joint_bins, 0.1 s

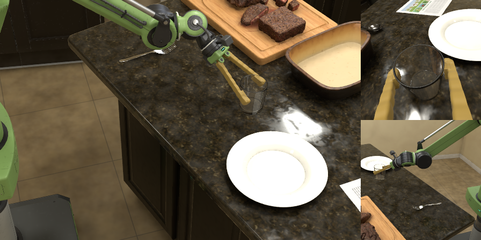R joints 8 23 126 -44 52 -122, 845 -253 88, 53 -62 -58, -76 -65 0, 82. Torso joints 146. Camera 227 -1423 1223, 23 68 -69, 95 -31 2

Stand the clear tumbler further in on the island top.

127 131 131 127 128 128 159 128
